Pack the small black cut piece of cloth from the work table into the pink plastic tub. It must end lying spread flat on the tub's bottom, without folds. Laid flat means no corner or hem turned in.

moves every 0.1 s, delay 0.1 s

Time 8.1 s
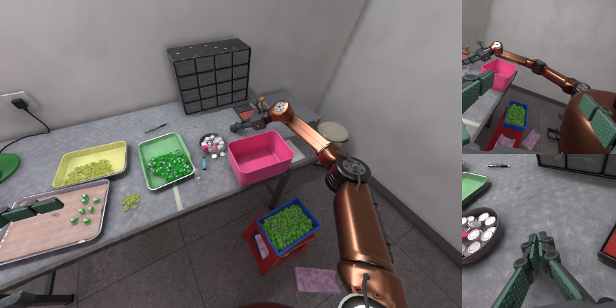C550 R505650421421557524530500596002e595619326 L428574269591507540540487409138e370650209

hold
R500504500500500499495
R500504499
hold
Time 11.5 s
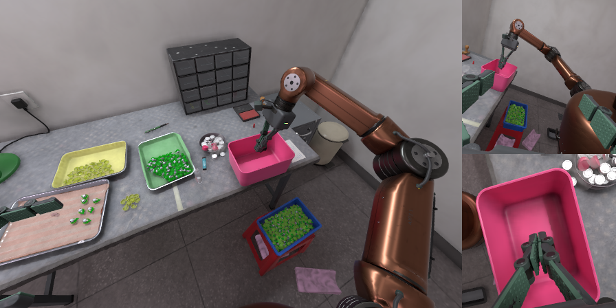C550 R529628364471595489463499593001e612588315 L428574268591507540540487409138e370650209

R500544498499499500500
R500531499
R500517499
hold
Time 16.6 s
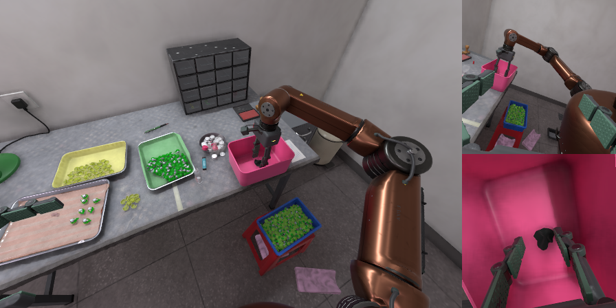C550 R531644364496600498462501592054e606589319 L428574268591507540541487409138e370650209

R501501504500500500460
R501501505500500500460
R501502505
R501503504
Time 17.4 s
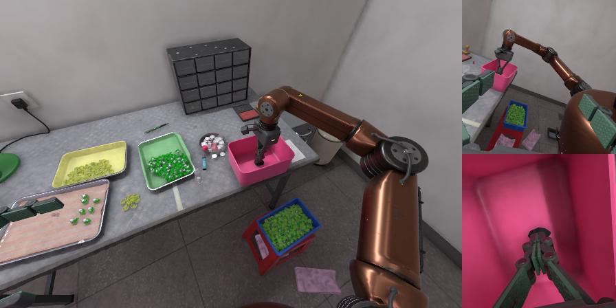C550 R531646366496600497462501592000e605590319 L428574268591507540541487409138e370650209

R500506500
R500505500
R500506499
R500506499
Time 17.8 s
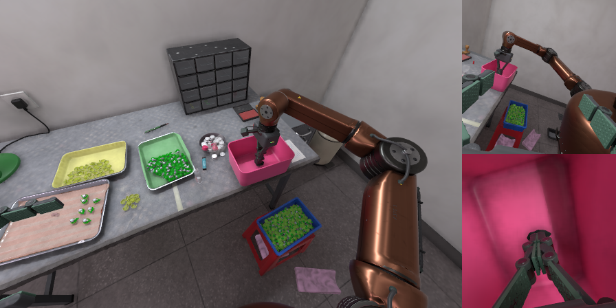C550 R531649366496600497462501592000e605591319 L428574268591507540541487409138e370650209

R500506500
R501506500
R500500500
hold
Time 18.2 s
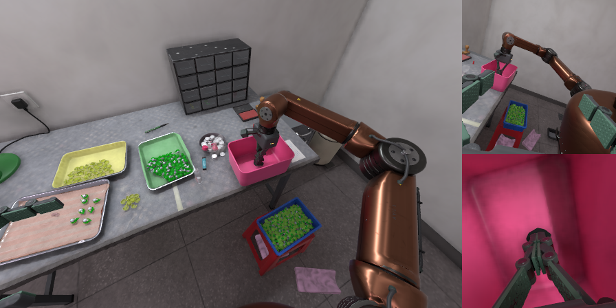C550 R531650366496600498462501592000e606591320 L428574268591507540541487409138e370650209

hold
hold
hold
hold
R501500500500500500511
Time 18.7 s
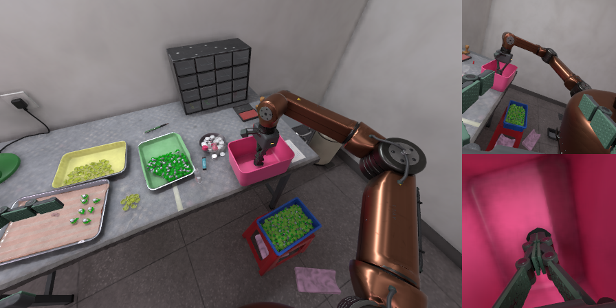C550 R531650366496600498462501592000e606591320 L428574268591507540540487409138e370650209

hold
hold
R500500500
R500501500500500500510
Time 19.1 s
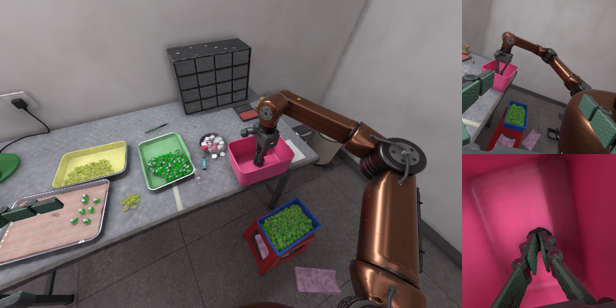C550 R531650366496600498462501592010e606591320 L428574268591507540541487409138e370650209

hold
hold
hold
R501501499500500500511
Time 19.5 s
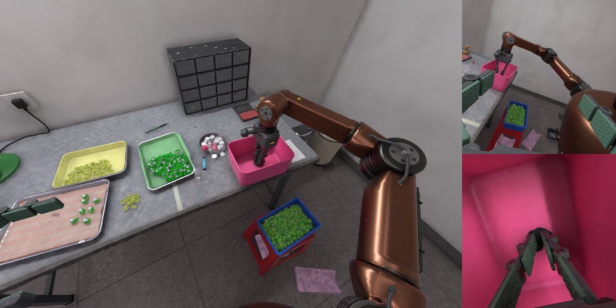C550 R531649366496600498462501592019e606591320 L428574268591507540541487409138e370650209

hold
hold
R500501500
hold
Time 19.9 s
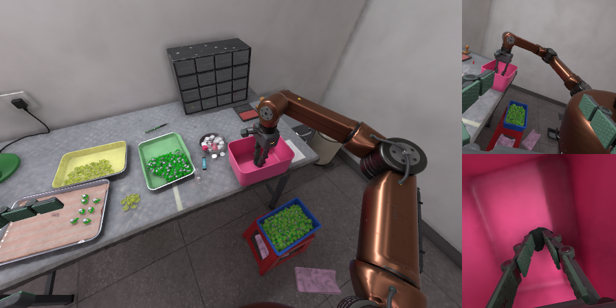C550 R531649366496600498462501592029e606591319 L428574268591507540540487409138e370650209

hold
R500490500
R500478500500500501503
R500461500499500504500
R500450499497500507514
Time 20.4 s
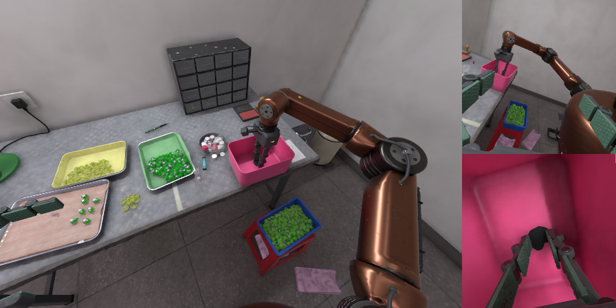C550 R531646366496600498462501592033e605590319 L428574268591507540541487409138e370650209

R502442501495500511500
R504440504494500514534
R508442509493500517500
R512448513493500518540
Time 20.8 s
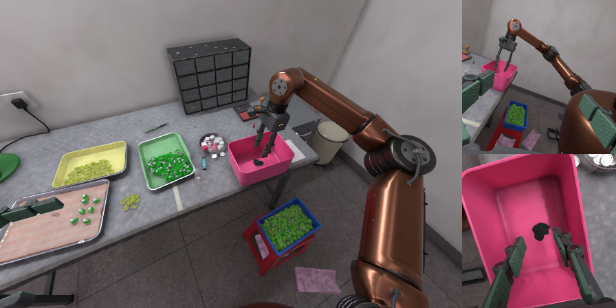C550 R532627367484598493462501592054e606587318 L428574268591507540541487409138e370650209

R516456516493500518536e502496498
R517463516493500517538
R514471514495500514500
R510481510496500510500
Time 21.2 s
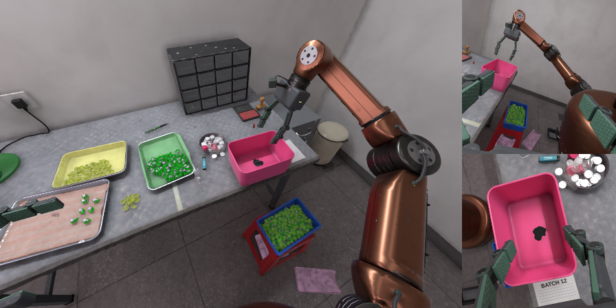C550 R537610372462591484462500592090e607585317 L428574269591507540541487409138e370650209

R505490505498500505500
R502496502499500502500
hold
hold
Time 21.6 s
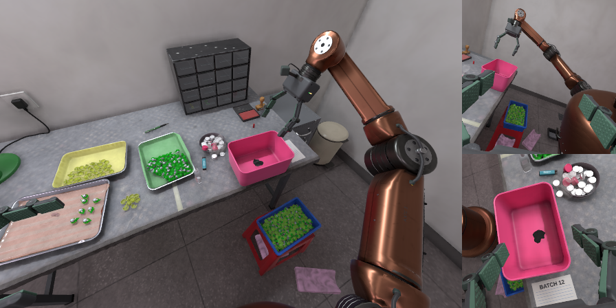C550 R539605375454586481462500592110e606586318 L428574269591507540541487409138e370651209

hold
hold
hold
hold
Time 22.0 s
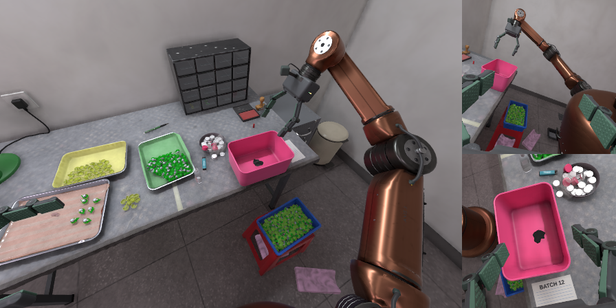C550 R539605375454586481461500592110e605586318 L428574269591507540540487409138e370651209

hold
hold
hold
hold
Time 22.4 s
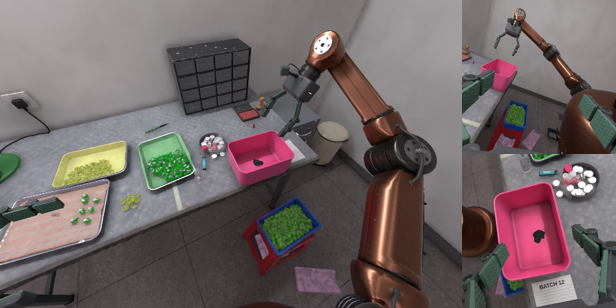C550 R539605375454587481462500592110e605586318 L428574269591507540540487409138e370651209

hold
hold
hold
hold
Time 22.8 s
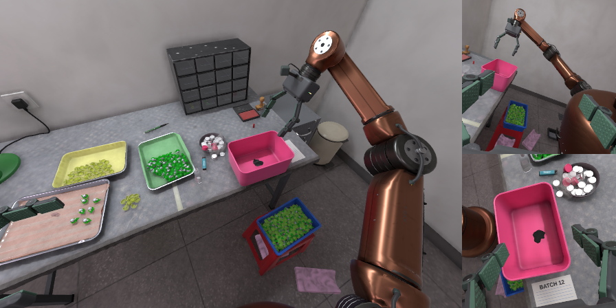C550 R539605375454587481462500592110e605586318 L428574269591507540540487409138e370651209

done
